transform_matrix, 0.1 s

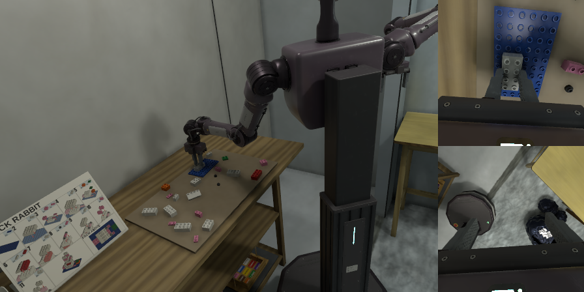R 370 -490 298, 0 0 -100, 0 -100 0, 110. L 476 508 49, 0 1 -100, -64 -77 0, 25. Base. Camera -956 487 864, 89 -6 -46, -15 -98 -15
right matrix: 1.000 -0.002 -0.003 0.370 -0.002 -1.000 0.002 -0.490 -0.003 -0.002 -1.000 0.298; gripper: 0.110
left matrix: 0.766 -0.643 -0.002 0.476 -0.643 -0.766 0.007 0.508 -0.006 -0.004 -1.000 0.049; gripper: 0.025
base: 0.000 0.000 0.000

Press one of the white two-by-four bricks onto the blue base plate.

right matrix: 1.000 -0.002 -0.003 0.370 -0.002 -1.000 0.001 -0.490 -0.003 -0.001 -1.000 0.299
left matrix: 0.766 -0.643 0.003 0.476 -0.643 -0.766 0.003 0.507 0.001 -0.004 -1.000 0.048; gripper: 0.036
